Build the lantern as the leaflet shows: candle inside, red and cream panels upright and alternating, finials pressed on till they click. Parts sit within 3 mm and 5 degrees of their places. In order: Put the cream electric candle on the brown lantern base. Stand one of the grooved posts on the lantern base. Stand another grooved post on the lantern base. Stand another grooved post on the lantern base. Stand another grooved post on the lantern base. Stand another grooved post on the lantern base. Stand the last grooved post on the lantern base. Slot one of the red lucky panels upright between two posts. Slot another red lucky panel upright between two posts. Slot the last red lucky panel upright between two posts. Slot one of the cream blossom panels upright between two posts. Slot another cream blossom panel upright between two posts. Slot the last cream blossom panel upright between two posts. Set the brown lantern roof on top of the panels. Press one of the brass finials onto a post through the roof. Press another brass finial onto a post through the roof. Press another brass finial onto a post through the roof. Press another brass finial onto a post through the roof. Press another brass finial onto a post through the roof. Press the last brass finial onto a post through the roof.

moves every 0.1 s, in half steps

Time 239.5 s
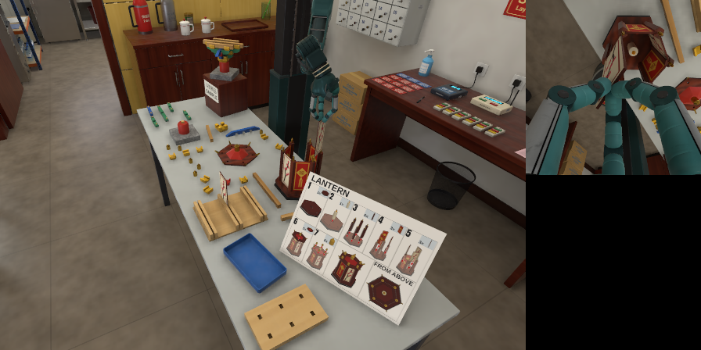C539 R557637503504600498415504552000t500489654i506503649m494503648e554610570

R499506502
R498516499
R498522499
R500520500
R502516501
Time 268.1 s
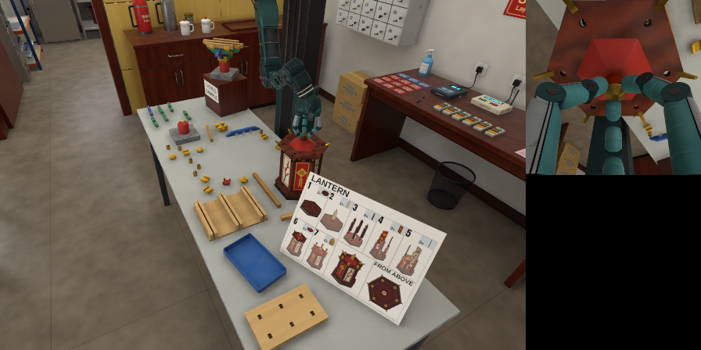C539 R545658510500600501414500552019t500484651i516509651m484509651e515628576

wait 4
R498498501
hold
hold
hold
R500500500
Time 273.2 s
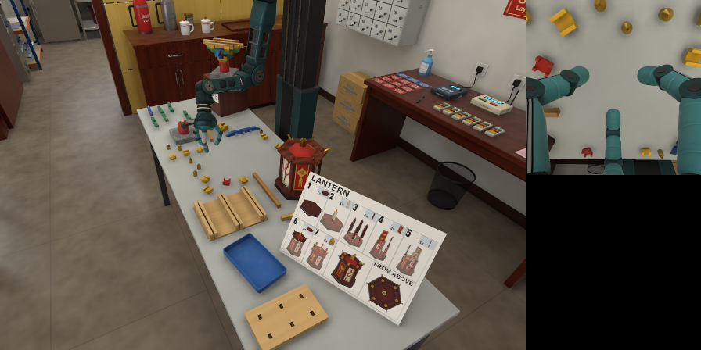C539 R443694541502600501506499600060t500462653i533519652m467519652e493635602

R385558544499536504500
R398552543501532504500
R420540533501526504500
R446526522499518504500
R470514510499510502500
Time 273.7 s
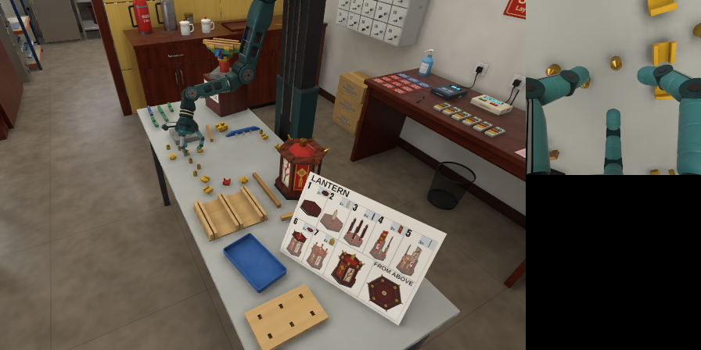C539 R422705549501600499529500596060t500462653i533519652m467519652e483633599

R488506505
hold
hold
hold
hold
R500512500t500503500i498499500m502499500
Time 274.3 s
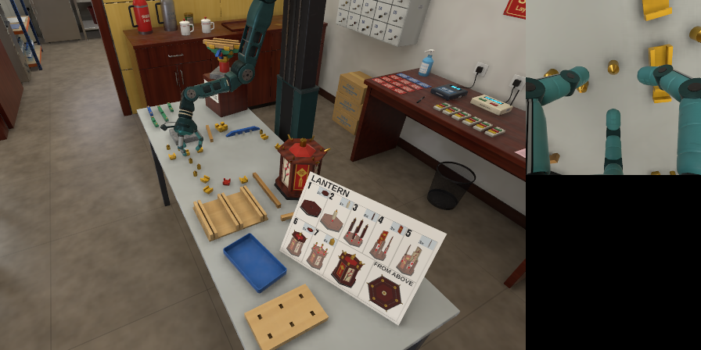C539 R421705550500600500530500595060t500462653i533519652m467519652e482633599

R500528500t500509500i493496500m507496500
R500548500t500512500i490494500m510494500
R500562500t500513500i490494500m510494500
R500556500t500513500i490494500m511494500
R500540500t500513500i490494500m511494500
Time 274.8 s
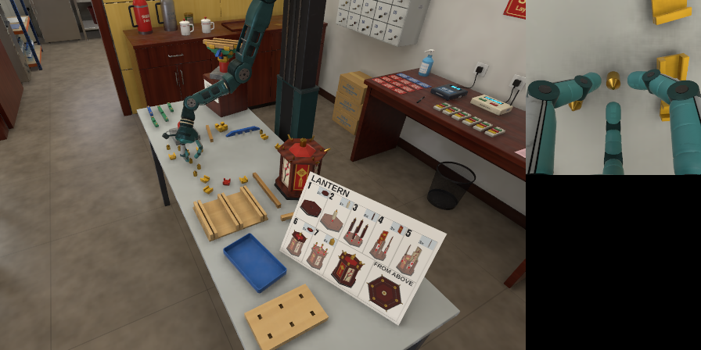C539 R421717550501600500530500596031t500478653i522513653m479512653e478631597

R498522499t500511500i489494500m511494500
R500512500t500506500i493496500m505497500
Rt500501500i495497500m501499500
Rt500506497i493496496m508495495
Rt500514492i484491489m519489488
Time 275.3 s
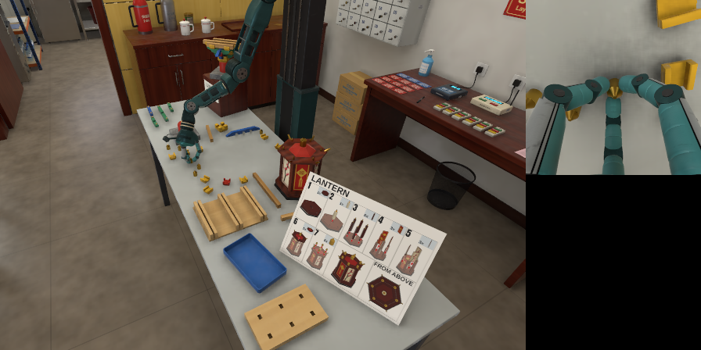C539 R421720550500600500530500596014t500486653i514508653m486508653e476630596

Rt500517490i480489486m522487486
Rt500513493i484491490m517490490
Rt500514492i482490489m520488488
Rt500516492i481489488m522487487
Ri480489487m522487486
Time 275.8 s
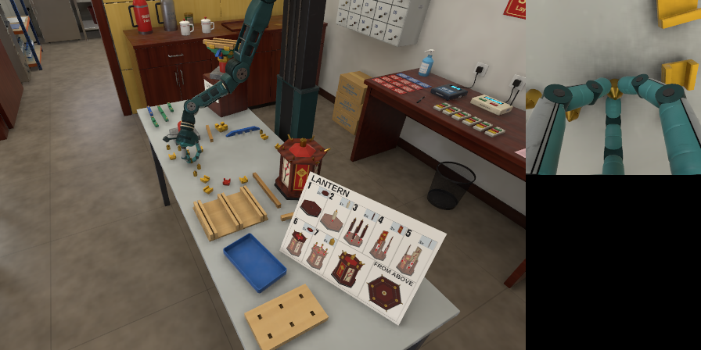C539 R421720550500600500530500596011t500488652i513507652m487508652e476630596

hold
Ri481489488
Rt500515492m521488487
hold
R500498500t500514492i482490489m520488487
R500488500i482490489
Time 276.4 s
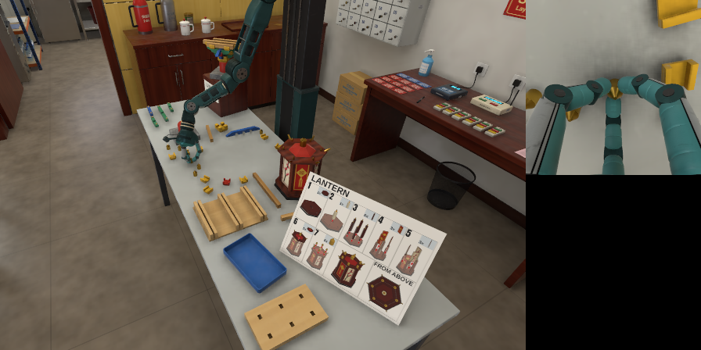C539 R421720550500600500530500596011t500488652i513507652m487508652e476630596

R502472499i482490490m519488488
R515446492500492500500i482490489
R534424485502482501500
R562416472502468499500t500515492i480489488m521487487
R588420461501458498500t500517490i478488485m524486484
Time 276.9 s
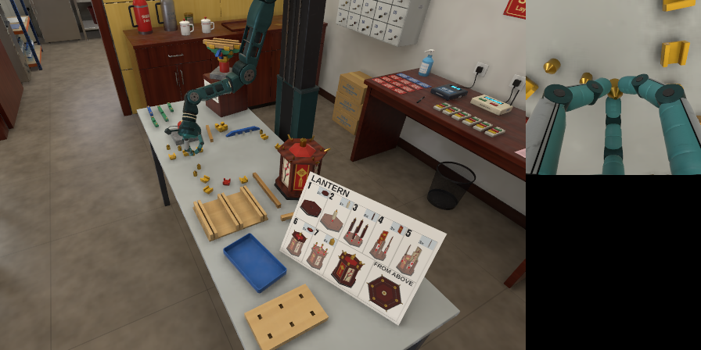C539 R428705547500600501518500598011t500488652i513508652m487508653e485633599

R607432454501452498500t500519489i476487483m526485482
R616442453501450498500t500520488i475486482m527484480
R620446454501448496500i475486482
R619444456501448496500i474486482
R619444456501448496500i474486482
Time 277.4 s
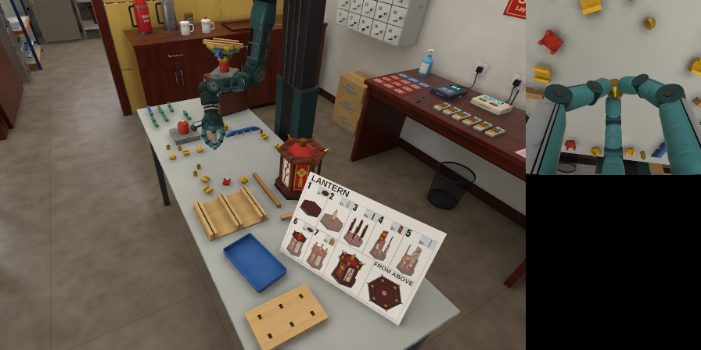C539 R456689535500600501475499597011t500489652i513507652m487508652e495635601

R619444456501448498500
R619444458499448498500
R621442458499448496500
R620442460501448496500
R620442460501448498500
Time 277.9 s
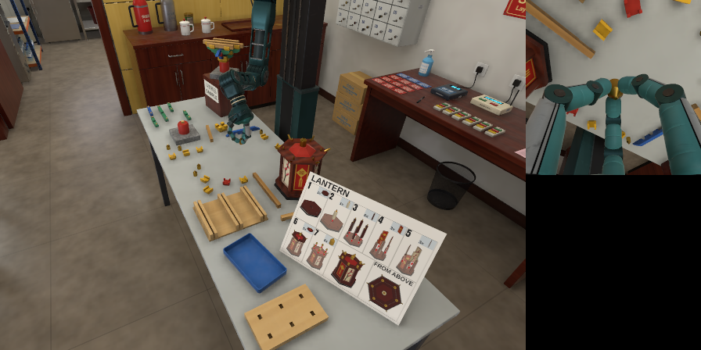C539 R486675525500600502435499576011t500489652i513507652m487508652e498635596

R620442460499450498500i474486481
R620444460499450498500i474486481m528484479
R621452458501452498500i474486481
R615466456501454498500i473486481
R595486459499462498500t500520488i473486481
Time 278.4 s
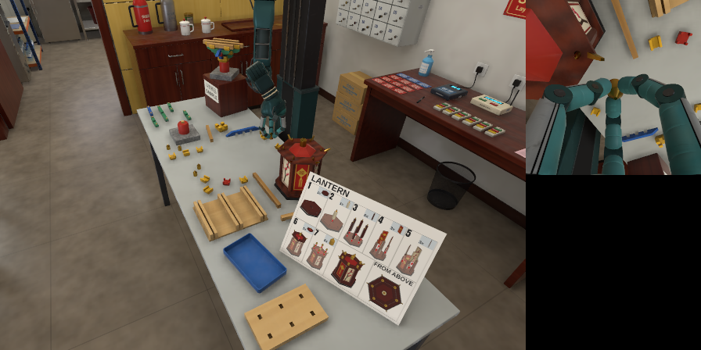C539 R517662515499600502409499541011t500489652i513507652m487508652e503631581

R572504467498472499500i473486481
R541516481498484499500i473486481
R517520492i473486481
R502514501i473486481
R499506502501500498500i473486481
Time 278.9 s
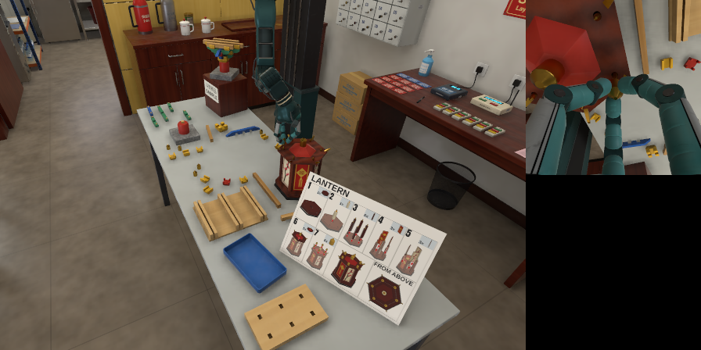C539 R527665510499600501404499529011t500489652i513507652m487508652e507629577

Ri473486481
Ri473487481
Ri473487481
Ri473487481
R500500500499500502500i473487481
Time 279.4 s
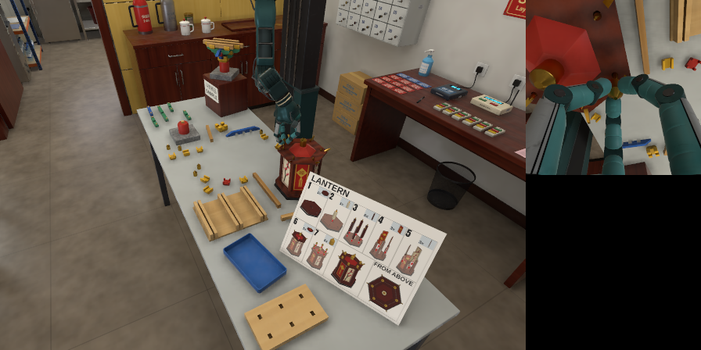C539 R527666510499600501404499529011t500489652i513507652m487508652e507629577

R501504498499500504500i473487481
R501508498498500506500i473487481
R501512498i473487481
R502512501t499520488i473487481
R500512500t499520488i473487481
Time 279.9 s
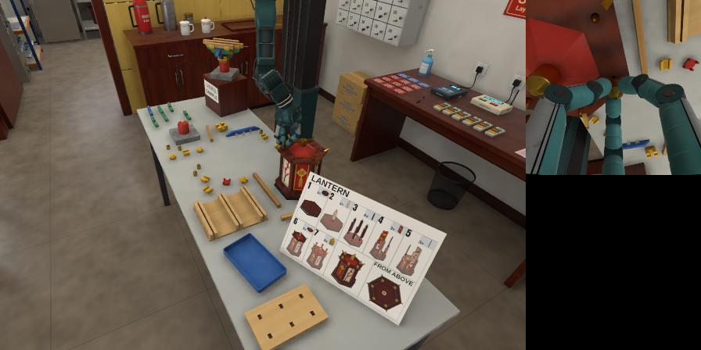C539 R527668510497600500404497529011t500489652i513507652m487508652e507629577

R499512502t499520488i473487481
R499512502t499520488i473487481
R500512500t499520488i473487481
R500512500t499520488i473487481
R500512500t499520488i473487481
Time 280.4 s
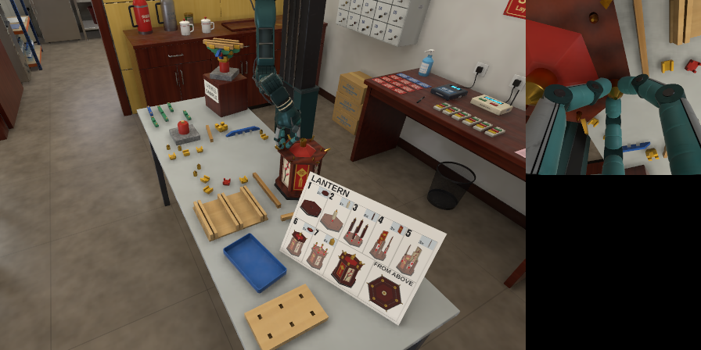C539 R527671510497600500404497529011t500489652i513507652m487508652e507630578

R499512502t499520488i473487481
R499510502t499520488i473487481
R499512504t499520488i472487481
R499514502t499521488i472487480m529483478
R499516502t499521488i471486480
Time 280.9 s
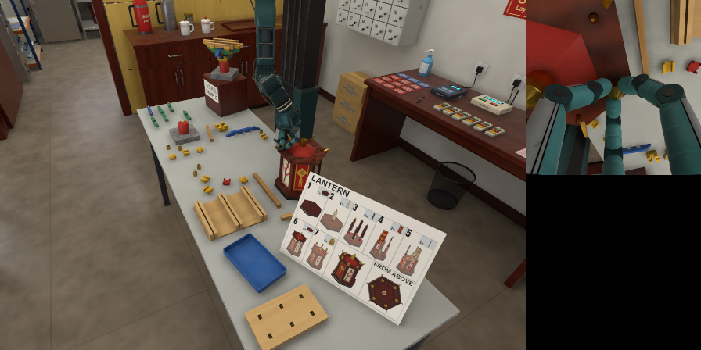C539 R527672510497600499404497529011t500489652i513507652m487508652e507630579

R499516502t499521488i471486480
Rt499521488i471486480
Rt499520488i471487480
Rt499520488i471487480
Rt499520488i471487480
R500510500t500511495i484493492m516491491
R499502496t500501500i499500500m501500500
R500498494t500499500i501500500m499500500
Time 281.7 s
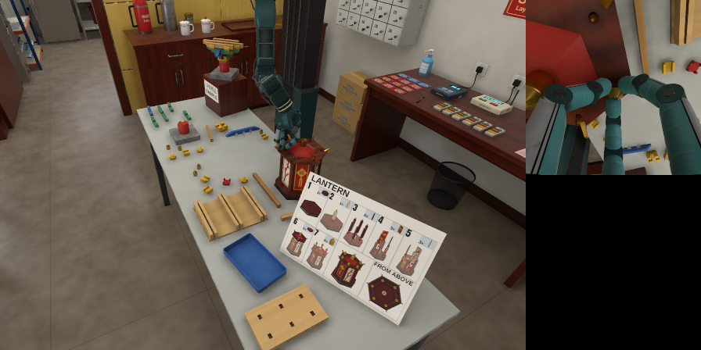C539 R527672510497600500404497529012t500488652i514508652m486508652e507630579

R500498494t500499500i501501500m499500500
R501488498t500498499i501501499m499500499
R500474500t500498499i502501499m499501499
R496460501t500490500i507504500m493504499
R489454503501502498500t500485501i512507501m488507500
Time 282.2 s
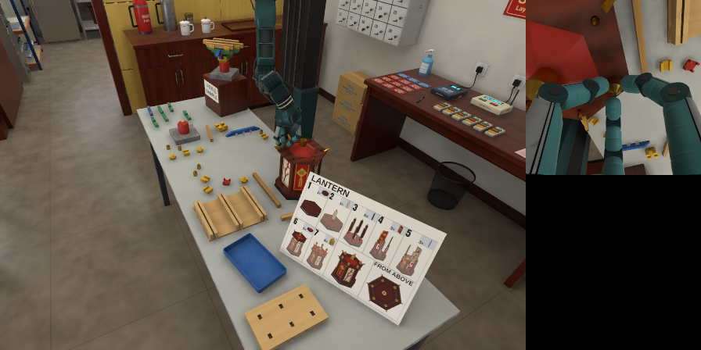C539 R527667509497600500404497529021t500483652i517510652m483510652e507629577

R462460508499510496500t500481501i515509501m485509501
R425472516499518496500t500485500i513507500m488507500
R393492525501524496500m493504500
R374510532501528496500t500496500i503502500
R368524537501530498500
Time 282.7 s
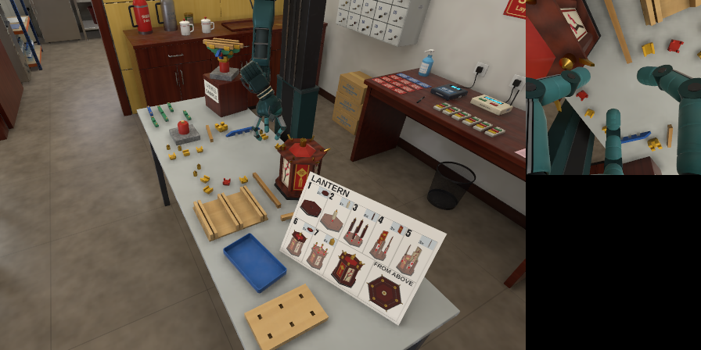C539 R507662514501600500410501544059t500463652i533519652m467519652e500631581

R367534540502532501500
R370536539502532501500
R370536539501532502500
R369536541501532502500
R369536543501532502500
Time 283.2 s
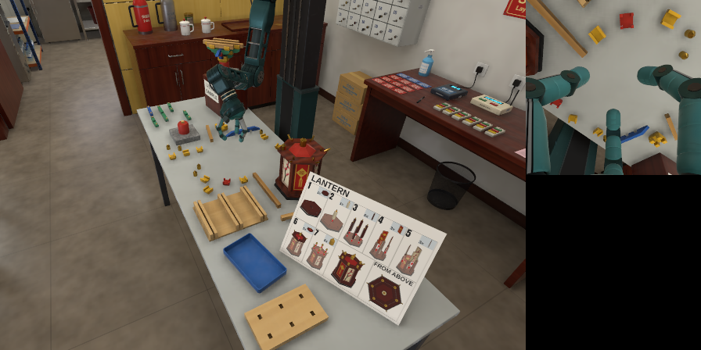C539 R473671524501600500426501567059t500462652i533519652m467519652e491633590

R369536543501532502500
R369534543501532502500
R378532541499530504500
R389526538499528504500
R414522531499522504500
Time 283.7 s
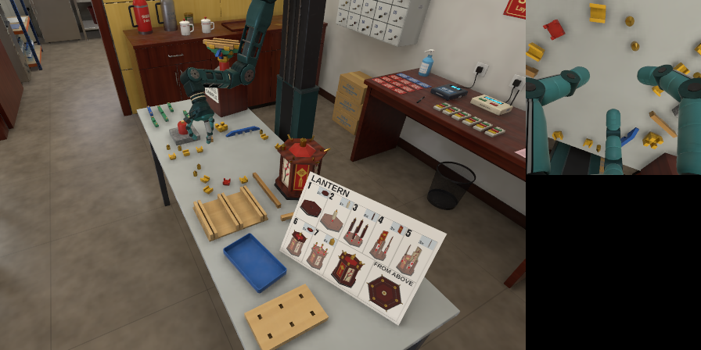C539 R441679535501600500447501585059t500462652i533519652m467519652e481631592

R442514521499514502500
R469508512501508502500
R487502502
hold
hold
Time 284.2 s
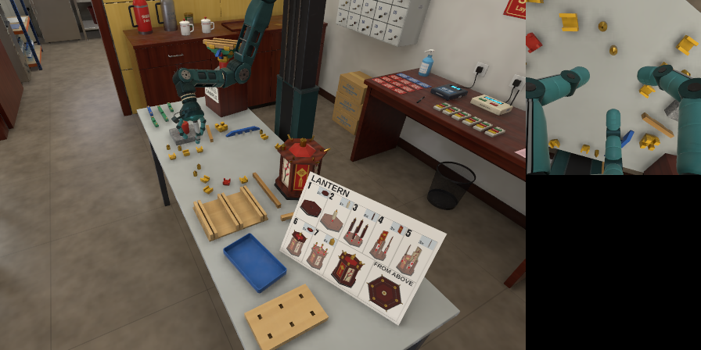C539 R433681538500600500454500589059t500462652i533519652m467519652e477630592

hold
hold
hold
R500508500e500508500
R500524500e500524500
R500540500e499540502
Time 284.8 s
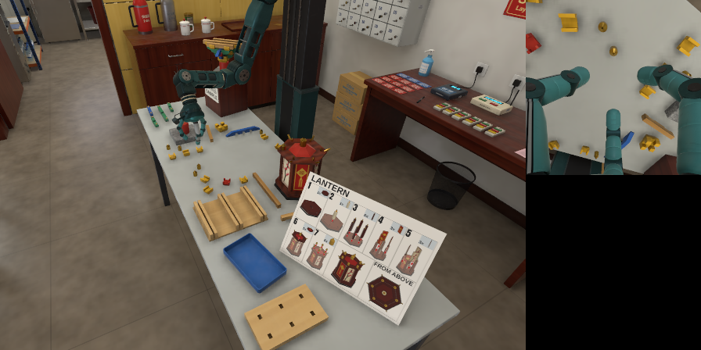C539 R433683538500600500454500589059t500462652i533519652m467519652e478632592

R500552500e499546502
R500554500e499546502
R500550500e499544502
R500544500e500544500
R500542500e500544500
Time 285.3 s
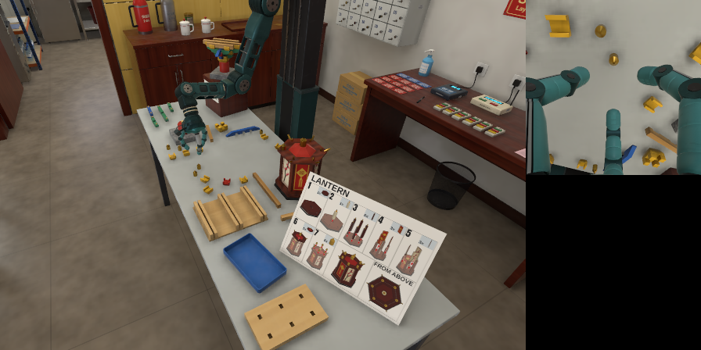C539 R433696538500600500454500589059t500462652i533519652m467519652e478643593

R500542500e500544500
R500540500e500544500
R500530500e498544499
R500516500
hold
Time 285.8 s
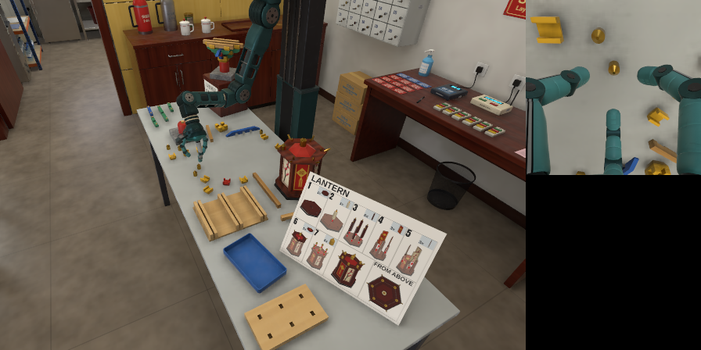C539 R433705538500600500454500589059t500462652i533519652m467519652e478654593

hold
hold
hold
R499514502t500502500i498499500m502499500
R499528504t500508500i493496500m506496500
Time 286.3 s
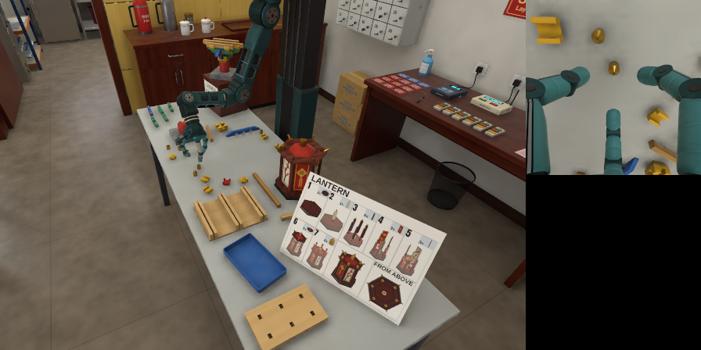C539 R433706538500600500454500589058t500463652i533519652m467519652e478654593

R501550504t500512500i490494500m510494500
R499564502498500499500t500512500i490494500m510494500
R499558502t500512500i489494500m510494500
R500540500t500512500i489494500m510494500
R500522500t500512500i489494500m510494500
